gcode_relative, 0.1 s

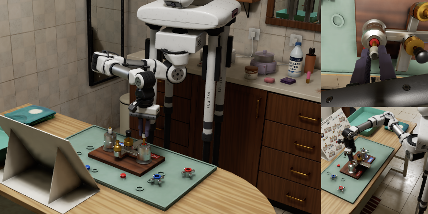R 697 35 158, 0 0 -100, 3 -100 0, 15. Base. Camera 2271 661 935, -88 -31 -36, -35 94 3

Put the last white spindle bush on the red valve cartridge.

G91 G1 X0.0 Y0.0 Z-2.0 A0.0 B0.0 C0.0 S6.7
